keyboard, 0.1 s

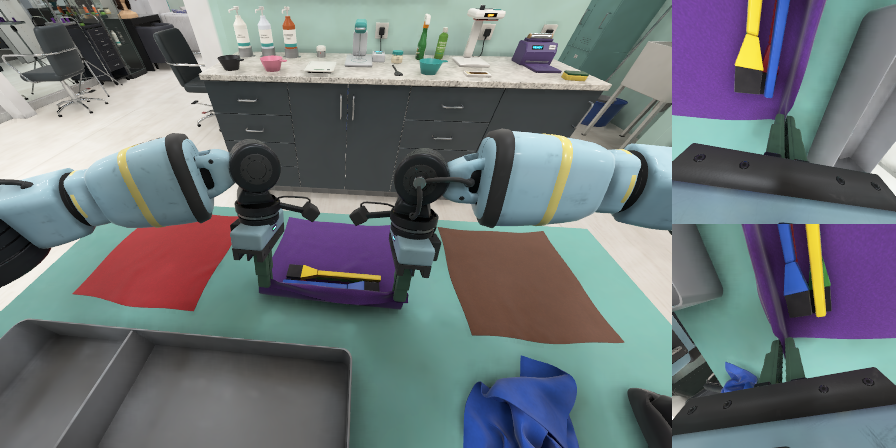R 113 390 211, -4 93 -36, 9 36 93, 7. L -131 389 236, -4 93 -37, -10 -37 -92, 2. Base. Head 0 46. Camera 1262, 0 72 70, 100 0 0

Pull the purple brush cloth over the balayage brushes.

R> d1 f1 w6 k2 x2 L> f1 w6 k3
